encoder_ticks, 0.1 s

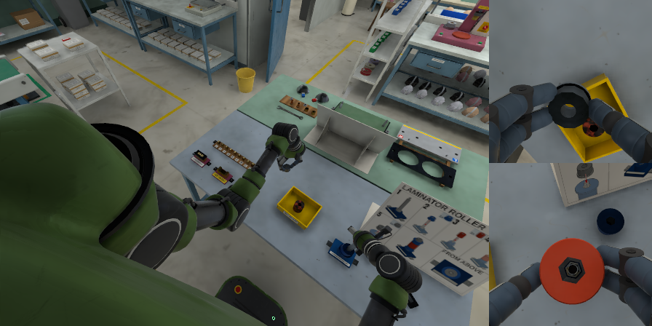R joints 3 -13 119 34 -70 92, 506 -205 1061, 49 -16 -86, -31 -95 0, 40, tips 0 -28 144, 12 29 146, -12 29 146. L joints -1 24 80 24 -78 137, 647 179 1061, -7 6 -100, 72 -69 -9, 25, tips 0 22 145, 12 -20 146, -12 -21 146. Torso joints 830. Base. Camera 94 41 1826, 48 33 -81, 56 -83 0
2084,1901,3397,2431,1256,3092,40,0,-28,144,12,29,146,-12,29,146,2039,2321,2957,2316,1159,3608,25,0,22,145,12,-20,146,-12,-21,146,830,0,0,2048

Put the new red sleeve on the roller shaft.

2083,1901,3365,2433,1278,3080,24,0,-14,140,12,17,143,-12,16,143,2039,2321,2958,2316,1158,3608,10,0,8,140,12,-9,143,-12,-10,143,830,0,0,2048
